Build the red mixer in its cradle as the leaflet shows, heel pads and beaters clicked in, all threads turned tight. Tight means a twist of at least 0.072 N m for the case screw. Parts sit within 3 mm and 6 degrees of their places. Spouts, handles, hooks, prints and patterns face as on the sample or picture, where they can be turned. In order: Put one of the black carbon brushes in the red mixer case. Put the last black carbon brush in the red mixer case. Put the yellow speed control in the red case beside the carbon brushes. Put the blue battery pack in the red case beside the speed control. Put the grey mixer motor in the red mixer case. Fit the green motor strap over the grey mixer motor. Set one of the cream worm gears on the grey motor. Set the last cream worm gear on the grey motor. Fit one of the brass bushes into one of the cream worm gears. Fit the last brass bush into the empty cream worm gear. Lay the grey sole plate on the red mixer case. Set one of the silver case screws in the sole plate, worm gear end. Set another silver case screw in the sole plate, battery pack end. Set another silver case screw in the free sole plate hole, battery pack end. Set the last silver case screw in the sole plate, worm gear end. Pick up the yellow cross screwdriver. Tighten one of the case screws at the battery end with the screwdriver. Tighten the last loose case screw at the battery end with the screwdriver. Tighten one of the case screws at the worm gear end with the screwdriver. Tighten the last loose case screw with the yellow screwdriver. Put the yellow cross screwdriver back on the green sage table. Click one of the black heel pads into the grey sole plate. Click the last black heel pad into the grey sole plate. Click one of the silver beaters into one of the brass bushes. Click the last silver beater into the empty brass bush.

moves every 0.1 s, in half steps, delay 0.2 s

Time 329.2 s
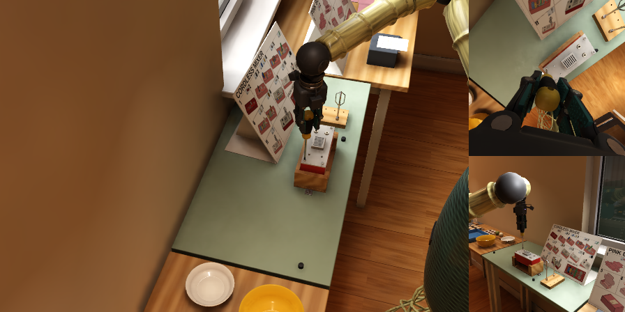C548 R540776534500600502598500518031e641707597

R498506501500554500500
hold
hold
R500498500500504500500
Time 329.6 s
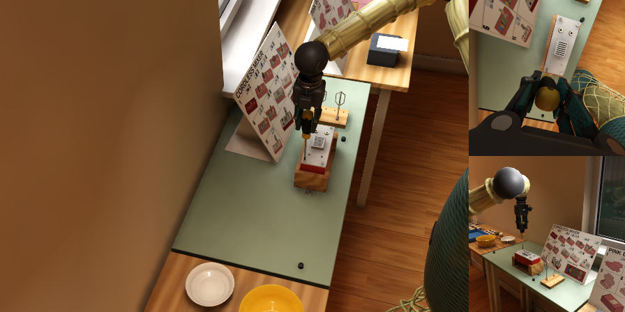C548 R540776534501600502594499466031e641703595

R500490500500500500500
R502490499500460500500e502512506
R501492497500416500500e499524511
R501498497498396501500e500528513
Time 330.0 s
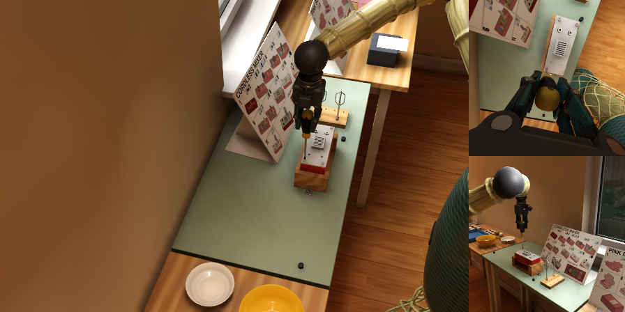C548 R540775535501600502595499469031e641702595

R500500500498394501500
R502500499500394500500e501524510
R504500499500396500500
R502500499500396500500e501526510
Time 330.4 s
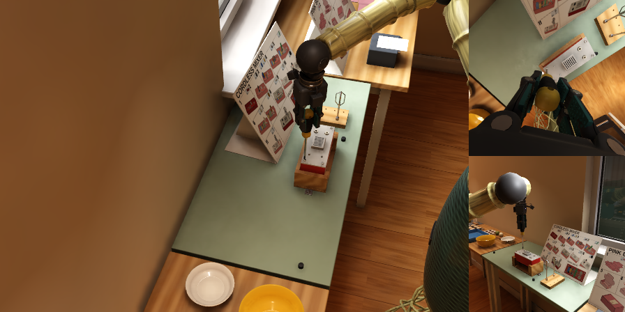C548 R540775535499600502586499551031e641709598

R500500500498398501500
R500500500498398501500e501524510
R500498500500396500500
R502498499500396500500e501522508
